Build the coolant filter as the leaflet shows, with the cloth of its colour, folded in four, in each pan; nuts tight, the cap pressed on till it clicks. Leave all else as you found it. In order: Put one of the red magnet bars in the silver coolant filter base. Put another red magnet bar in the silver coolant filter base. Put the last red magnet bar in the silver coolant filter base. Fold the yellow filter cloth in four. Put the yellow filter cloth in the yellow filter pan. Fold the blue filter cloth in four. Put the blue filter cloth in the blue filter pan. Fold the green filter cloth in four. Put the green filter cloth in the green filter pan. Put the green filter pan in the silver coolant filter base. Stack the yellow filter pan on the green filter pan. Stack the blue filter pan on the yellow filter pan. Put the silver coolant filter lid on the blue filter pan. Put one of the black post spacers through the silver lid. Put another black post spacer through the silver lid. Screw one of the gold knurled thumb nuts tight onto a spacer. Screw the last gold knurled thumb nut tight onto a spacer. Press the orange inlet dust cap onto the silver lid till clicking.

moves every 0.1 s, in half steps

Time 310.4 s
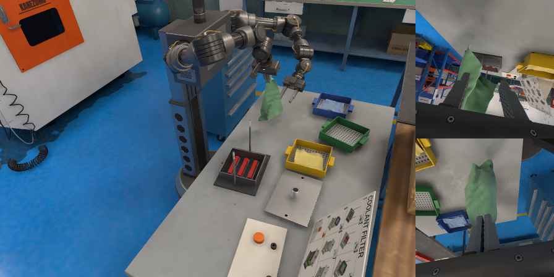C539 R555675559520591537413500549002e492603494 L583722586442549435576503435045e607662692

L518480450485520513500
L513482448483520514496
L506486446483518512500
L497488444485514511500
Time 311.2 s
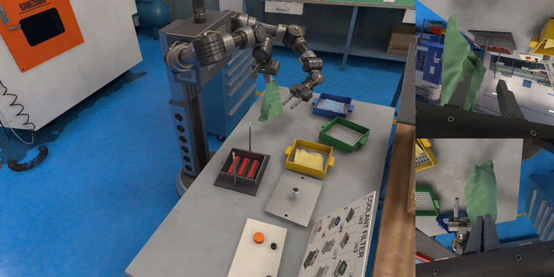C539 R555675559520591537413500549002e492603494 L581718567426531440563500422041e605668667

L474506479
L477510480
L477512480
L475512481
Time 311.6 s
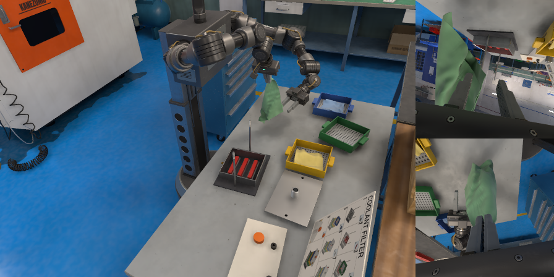C539 R555675559520591537413500549002e492603494 L576720563426531440563500422041e604670664

L476510483
L479508486
L487506492
hold
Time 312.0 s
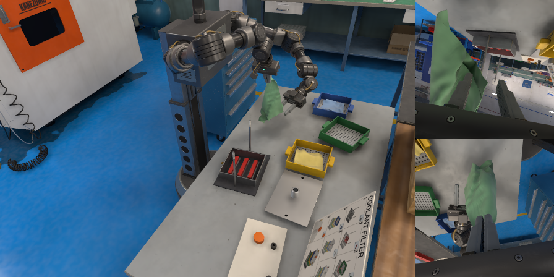C539 R555675559520591537413500549002e492603494 L572722560426531440563500422041e603672661

hold
hold
L500498500500500500460
hold
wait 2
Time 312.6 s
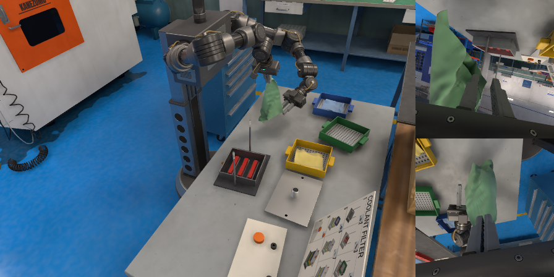C539 R555675559520591537413500549002e492603494 L572722560426531440563500422021e602672661

hold
hold
hold
hold
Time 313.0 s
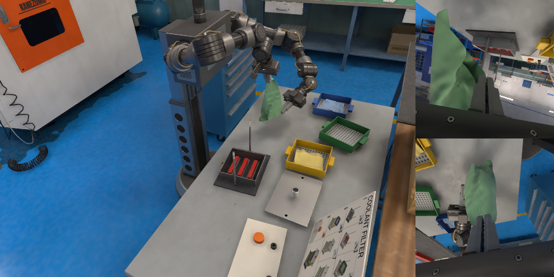C539 R555675559520591537413500549002e492603494 L572722560426531440563500422001e602672661

hold
hold
R498500501 L501498508503498497500
L502496518506496492500
R494502500498500501500 L505492528511494488500e517468532
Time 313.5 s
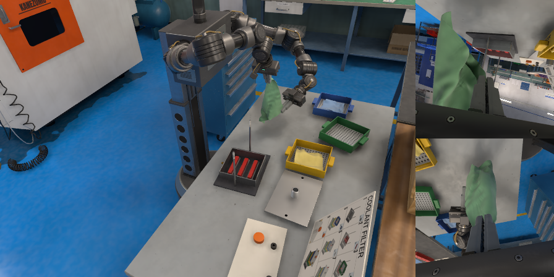C539 R554675559520591537413500549002e491603494 L572721562429535440565500424001e603671664

R492504501 L507488535514492485500e519456540
R492506501496500501500 L508484544517488480500
R490508501496500501500 L507480548518488477500
R488510502495498504500 L504476551522488476500
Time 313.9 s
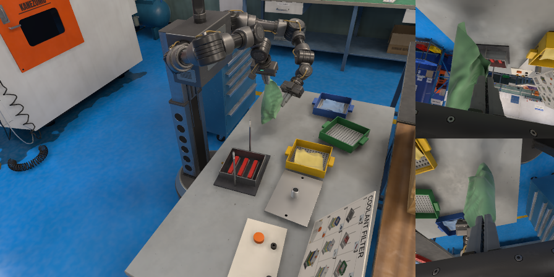C539 R552677559519592535413500549002e492602494 L574718571440552440571499429001e607661674

R485512500495498504500 L502474552522488478500
R487512500494500502500 L497472549524488477500
R485514500494500502500 L494470546527488479500
R484514503495500504500 L489468544527488481500
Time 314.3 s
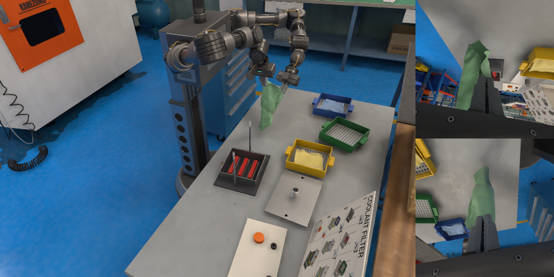C539 R550680559517594531412500548002e493602495 L573712581455571446577500436001e609649680

R484516501493500504500 L486466542527490481500
R485518500493500504500 L484464543527490481500
R484518503493500504500 L484462541529490480500e495416478
R484520503493500504500 L483462539528490483500e488416470
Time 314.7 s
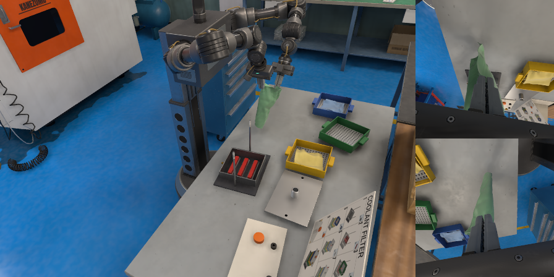C539 R547683559515595527413500549002e495602497 L570705589467584456581501441001e609634678

R484522503492500502500 L483460537528490483500
R482524504492500502500 L480460536526490483500
R482522504493500504500 L482458535524490484500
R484522503493498504500 L483462533522492484500
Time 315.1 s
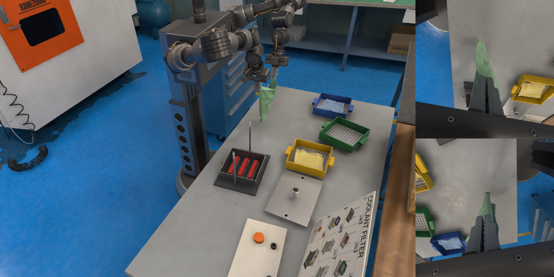C539 R543688560512597521413500549002e498602498 L566696598483595472586500448001e605617672

R489518504495500504500 L486468528521494487500
R492514502495500504500 L489476518516494491500
R494508502 L493484511511496494500
R496504501 L496492506
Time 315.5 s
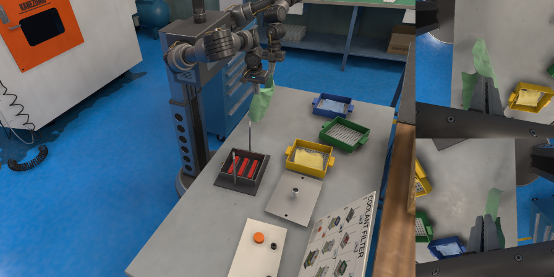C539 R541691561510598518413500548002e501602500 L564691601490598482587500451001e601608666

hold
hold
hold
hold
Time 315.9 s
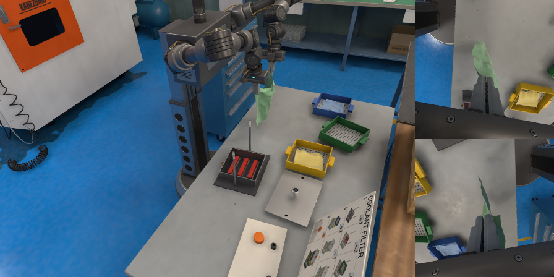C539 R541691561510598518413500548002e500603500 L564691601490598482587500451001e601608666

hold
hold
hold
hold
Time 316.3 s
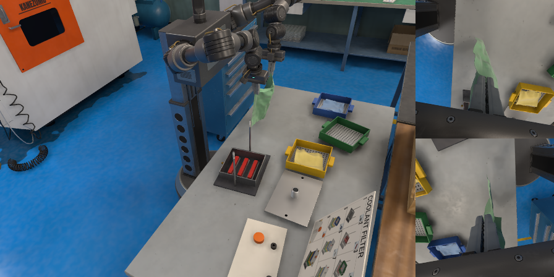C539 R541691561510598518413500548002e500603500 L564691601490598482587500451001e601608666

hold
hold
hold
hold
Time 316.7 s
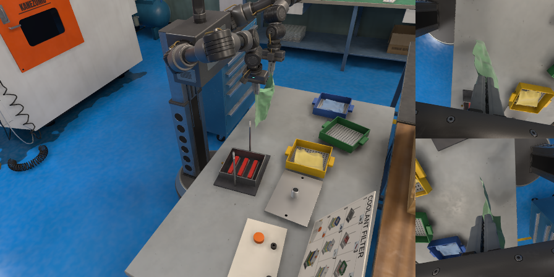C539 R541691561510598518413500548002e500602500 L564691601490598482587500451001e601608666

hold
hold
hold
hold
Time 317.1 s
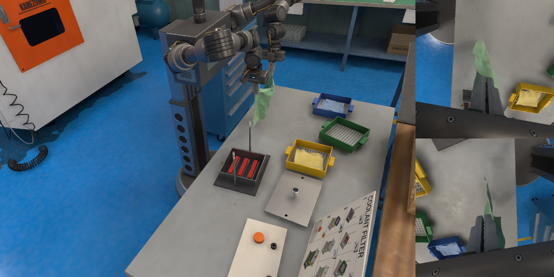C539 R541691561510598518413500548002e500602500 L564691601490598482587500451001e601608666

hold
hold
hold
hold
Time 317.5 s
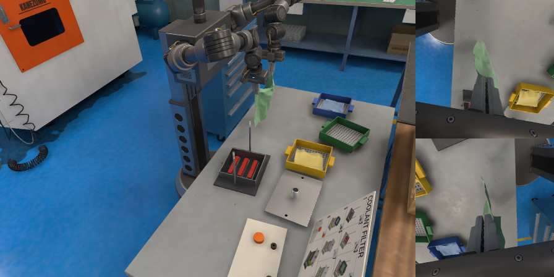C539 R541691561510598518413500548002e500602500 L564691601490598482587500451001e601608666

hold
hold
hold
hold
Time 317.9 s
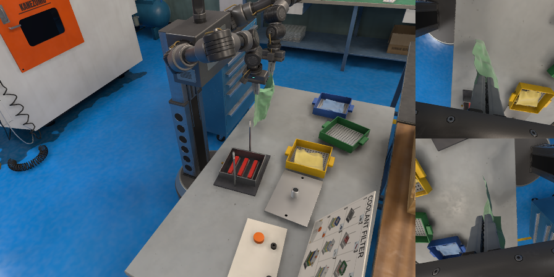C539 R541691561510598518413500548002e500602500 L564691601490598482587500451001e601608666

hold
hold
hold
hold
hold
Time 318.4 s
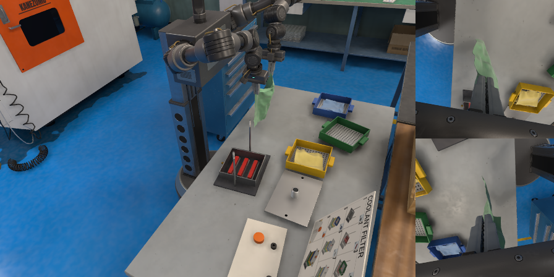C539 R541691561510598518413500548002e500602500 L564691601490598482587500451001e601608666

hold
hold
hold
R495516497 L500514506
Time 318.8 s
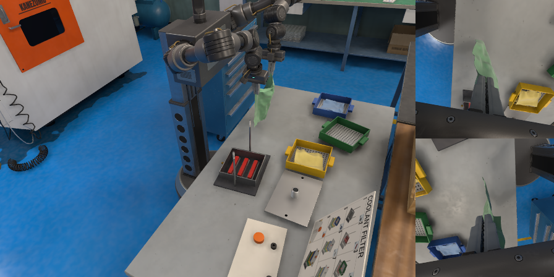C539 R541691561510598518413500548002e500602500 L564691601490598482587500451001e601608666

R492532494 L500532513
R492544494 L500544513
R496546495e514528498 L505546509
R503544495e514526498 L509544503
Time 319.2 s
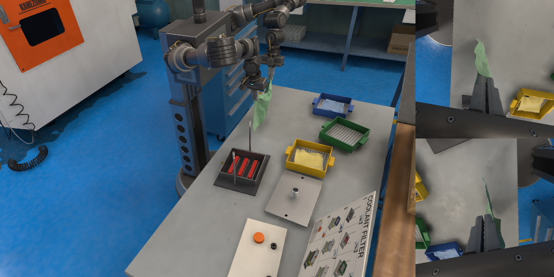C539 R540699559510598518413500548002e502608498 L564699604490598482587500451001e603614666

R509540495 L512540498
R512536492 L513536494
R517536488 L515536489
R521536487 L518536486e503520489
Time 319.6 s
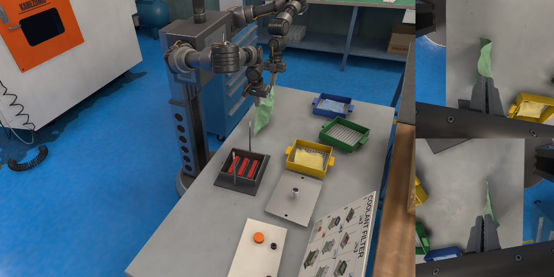C539 R543708557510598518412500548002e505614498 L568708602489598482587500451001e605620665

R524536488 L523536486e504522492
R524534488499500498500 L525534488
R525534486 L525532488
R527530485 L527530485
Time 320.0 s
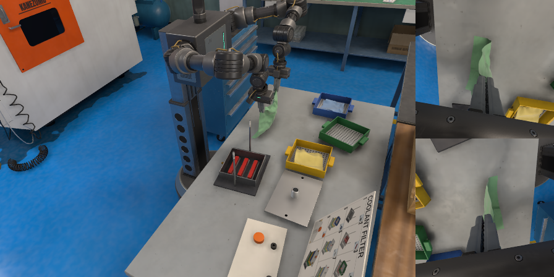C539 R548715555510598518413500548002e508620497 L573715599489598482587500451001e606625663

R529530484 L528532483
R528532483 L528532483
R528532483 L529530484
R531530484 L531530484
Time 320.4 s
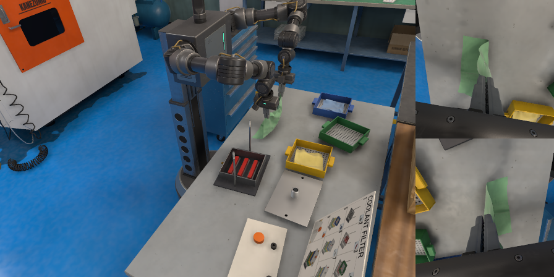C539 R554722551510598518413500548002e510626498 L579722596489598482587500451001e606631662

R531528484 L531528484
R531524484 L531526484
R529522484 L529522484
R529520484 L528520483
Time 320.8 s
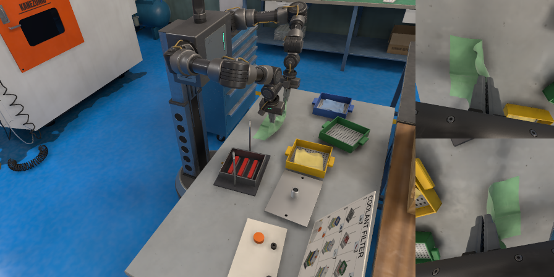C539 R561727548510598518413500548002e512630499 L585727592489598482587500451001e606635660

R527518485e514508512 L526518483
R527514485 L527514485
R523510486 L524512488
R512508492 L515508493
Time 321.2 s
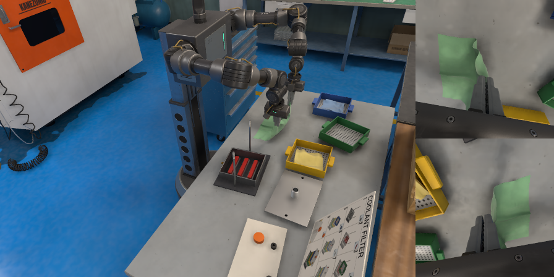C539 R566730545510598518413500548002e515632500 L591730589489598482587500451001e606638658

hold
R500500500
hold
hold
hold
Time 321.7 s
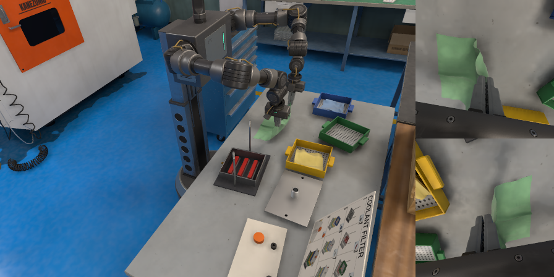C539 R566730545510598518413500548002e515632501 L591730589490598482587500451001e606638658

hold
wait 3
R498500501 L498500501
R490506503497500497500 L492508509499498496500
R481514506496500495500 L486516515498498492500e503502510
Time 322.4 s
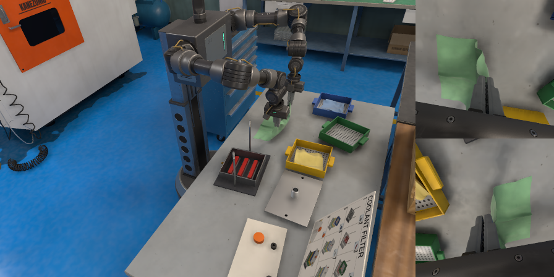C539 R565731545512598517413502549002e515632500 L590732590491598481588499452001e606638658

R474520510495500491500 L480518521495498491500
R473520513493502492500 L477516520494498489500
R471518514493502490500 L475518521494498489500
R469516516493502490500 L473518519496500489500
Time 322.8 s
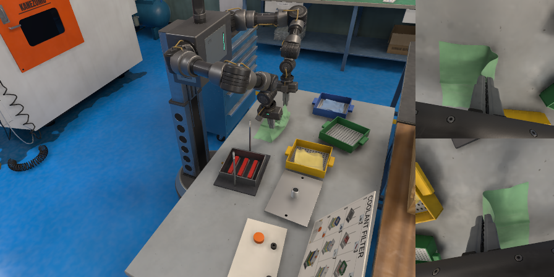C539 R560735547517598513413509549002e513635499 L586735594498598478588491453001e607640660

R469514516492500488500 L471516516496500487500
R470514518492500488500 L469516514494498487500
R472518517492502488500 L469516514494498487500
R473520515493502490500 L473518515494498487500
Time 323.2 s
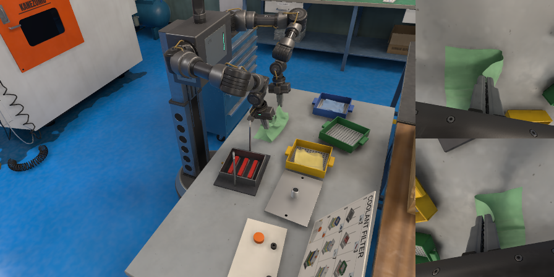C539 R553739551527596506415520549002e514638499 L579739597509596474587480454001e606643659

R477520514493500490500 L475520514496498489500
R477522514493500490500 L477522514496498489500
R478522511493502492500 L478522511496500489500
R478524511493502492500 L478524511494500489500
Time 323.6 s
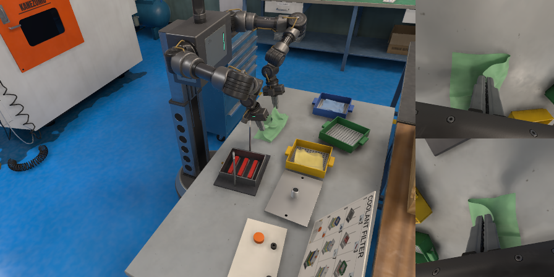C539 R548743554533594501417528549002e516643501 L574743600516594471585472455001e605648655

R480524511493502492500 L480524511495498491500e490522476
R481522512495500491500 L480522511495498491500e489520472
R482520510495500491500 L482520510497498490500
R483520507496500493500 L484520509498500492500
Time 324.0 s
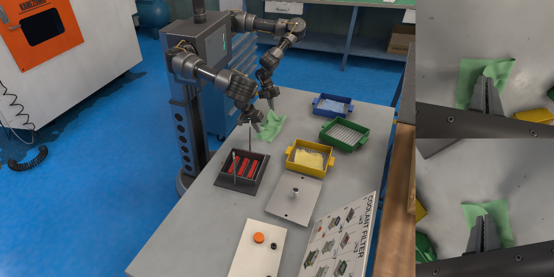C539 R545747556538592498419534548002e519649503 L571748602522592469584466457001e603652650

R485520507494502494500 L486520509498500492500
R486520509494502494500 L486520509498500492500
R489520510496500495500e503538510 L488520508498498492500
R488520508496500495500e496544501 L487520506496498495500
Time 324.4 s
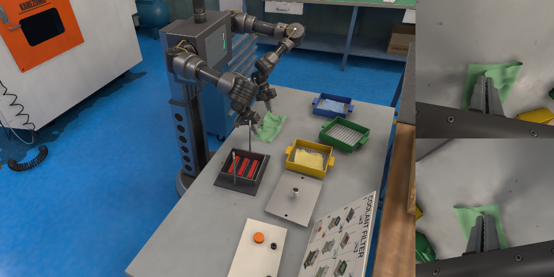C539 R542752558542590495421540547002e521655507 L567752604527590467582460459001e601657645

R489518504e497538503 L489518506499500496500
R491516505499500496500e502522508 L491516505499500496500
R493516504e501516508 L493516504499500496500
R495514504497500499500e502518508 L495514504
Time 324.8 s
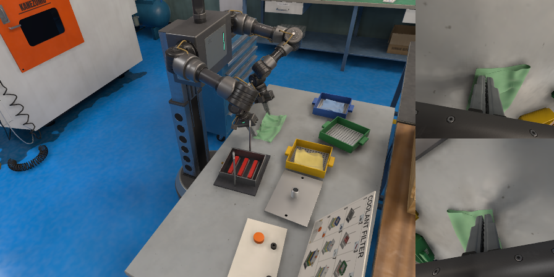C539 R540756559544589493422542547002e521661508 L566756605529589466581458459001e599662642

R496510501e501514504 L497510503499500498500
R498504501499500498500e501504502
hold
hold
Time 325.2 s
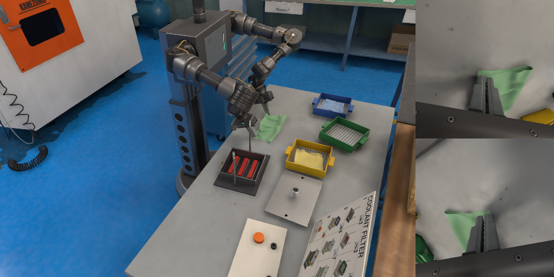C539 R540757559545589493423543547002e521662508 L565757605530589466581457459001e598663642

R495500497e492508494 L502500506
R492500494e486512488 L501500510
R492500494e488510489
Re495504497
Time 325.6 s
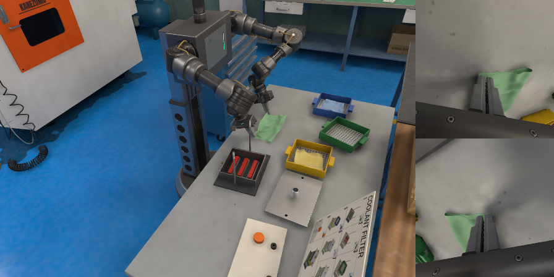C539 R538757558545589493423543547002e519664507 L565757606530589466581457459001e598663643

hold
hold
R501500502500500500512 L501500502500500500512
L500500500
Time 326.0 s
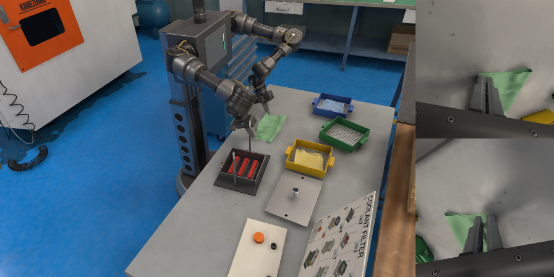C539 R539757558545589493423543547013e519664507 L566757606530589466581457459001e598663643

hold
hold
hold
hold
R494500502502500506500 L495500504504500505500
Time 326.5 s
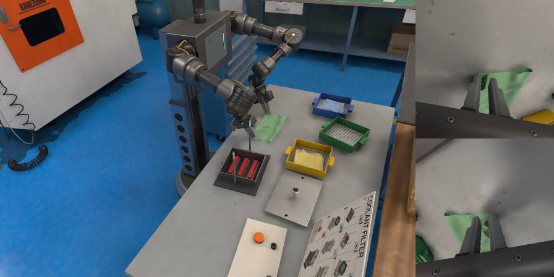C539 R538757558545589493423543547014e519664507 L566757606530589466581457459013e598663643

R487500506502500514500 L488500508509500510500
R484498509502500520500 L482498510514500512500
R483494512504500524500 L481494512519500515500
R484484509505500528500 L487482511523500518500
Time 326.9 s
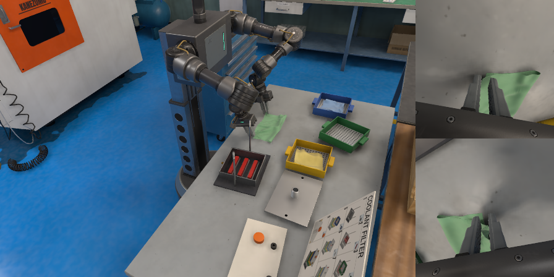C539 R536756559536593494419534547014e521661508 L563757608524593473583466456013e599660642

R489472504503500528500 L492468509523500518500
R492460502504500526500 L494458508518500517500
R497448503504500520500 L496452508515500514500
R499436503504500513500 L499456504512502511500e508446504
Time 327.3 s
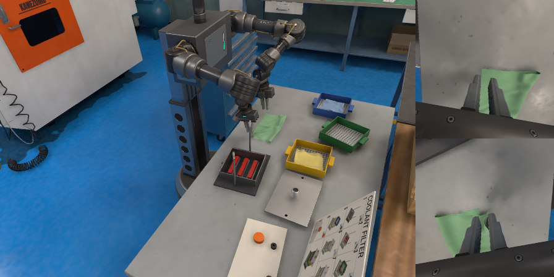C539 R534748560516599498414515548014e523650508 L561748610511599488587485452013e601650644

R501426502505500509500 L503464503511506507503
R502414499509500508500 L508468504511516507500
R505402496510500505500e469408476 L511468503510524505503
R509398495508500504500 L515472501508532506500
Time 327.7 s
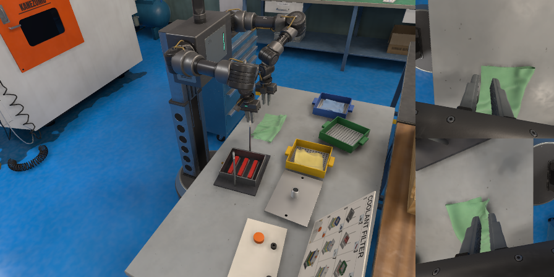C539 R534731560511599503413508549014e519634505 L562741611505600495582493443020e602642645

R511402494508500504500 L517474501508536504503
R510410493507498502500 L517480501505538503500
R510420491507498502500 L515482500504536501503
R511430490504500501500 L514486498504536501500
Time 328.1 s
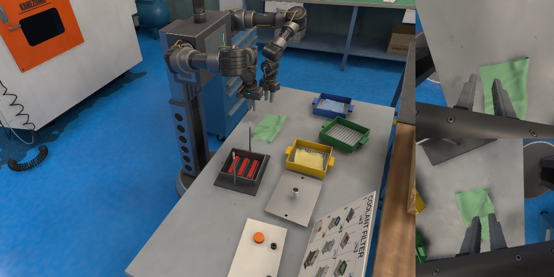C539 R536712559509599508412504548014e511618501 L566737611502600498564497423026e603637648

R513436489504500501500 L515488495503538501503
R513444489 L515492495503538501500
R513450487503500501500 L513494496503538501500
R512462486e475470493 L513496494503538501500
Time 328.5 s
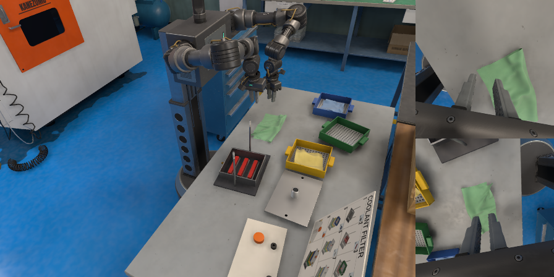C539 R539700556509599510412503548014e505610499 L569735610500600500541500409029e603635649

R508470480502500499503 L511498490500538500505
R500476466500500500500 L509498489500538500500e499490498
R487480454499500503508 L509500489500538500503e499490496
R473482437497500503500 L509500489500538500500e496492493
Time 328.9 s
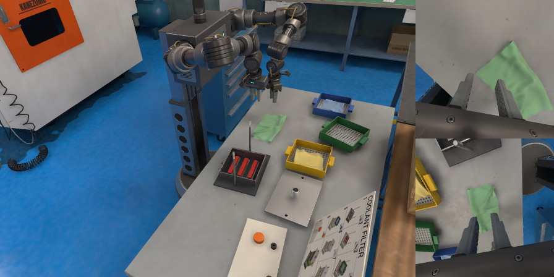C539 R539694550508599511412502548022e498607496 L571734608500600500514500401037e603633649

R460484422497500503507 L509500489500538500500
R450486411495500504500 L509500489500536500500
R445488406495500504506 L507500489500536500504
R441490403495500504500e406492469 L507502489500534500500
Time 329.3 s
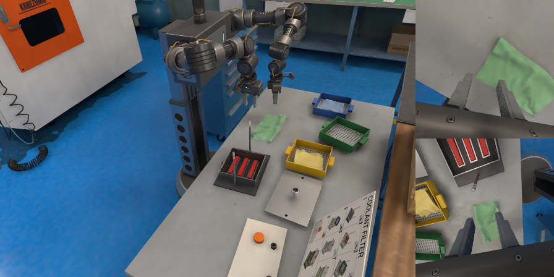C539 R530691532506600508412502548035e481607487 L573734605500600500487500401041e602633648

R441492403495500504506e407484479 L507502489500530500500
R441492403493502504500e412496480 L508502491500528500500
R440496406494502506505e417504483 L508502491500528500503
R445498413494500506500e427506488 L506502492498526501500
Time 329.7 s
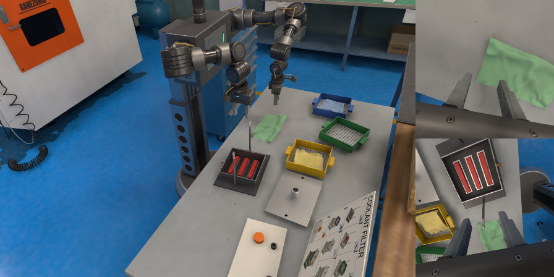C539 R517690512503600504413501549045e462606483 L575735603500600501466501406044e601632646

R451498421495500504503e439508492 L504502492498522501500
R458498436495500504500e451504497 L504502494500516500500
R467498450495500504500e465496501 L503502495500512500500
R478498465e478494503 L501502497500510500500
